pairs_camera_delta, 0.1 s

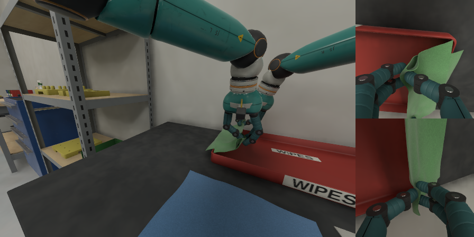R 284 18 511, -17 76 62, -79 -48 37, 0, tips 0 -3 144, 12 10 147, -12 10 144. L 185 58 362, 16 88 45, -86 -10 49, 0, tips 0 -7 139, 12 -20 146, -12 -18 146. Base. Head 5 15. Camera 234, 0 -97 -26

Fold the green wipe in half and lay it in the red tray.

R: position x=+11 y=+8 z=-4 rotation rx=-1.0 ry=-0.6 rz=+0.4 thumb thumb_x=+0 thumb_y=+20 thumb_z=-12 index index_x=+0 index_y=-22 index_z=-10 middle middle_x=+0 middle_y=-11 middle_z=-5 | L: position x=+10 y=+9 z=-4 rotation rx=+0.5 ry=+0.1 rz=-0.5 thumb thumb_x=+0 thumb_y=-10 thumb_z=-6 index index_x=+0 index_y=+15 index_z=-5 middle middle_x=+0 middle_y=+15 middle_z=-6 | base forward=+0 left=+0 turn_left=+0.0
